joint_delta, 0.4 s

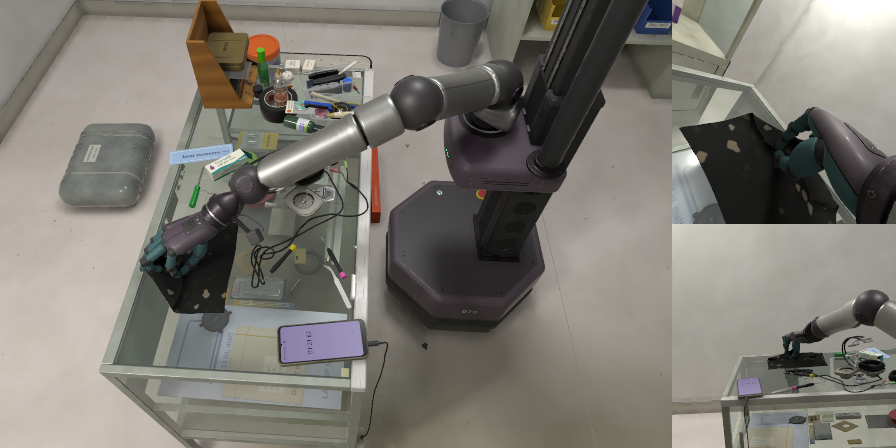R joints -47 67 -33 49 83 15 -56, 735 483 766, 34 24 -91, 74 53 42, 15, tips 16 37 121, 20 49 122, 5 84 111, -13 107 122, -32 96 106. Torso joints 470. Camera 385 966 1631, 3 -58 -81, -100 -6 0

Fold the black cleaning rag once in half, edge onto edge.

R482487455507454531578485t501502500i500495497m500499500
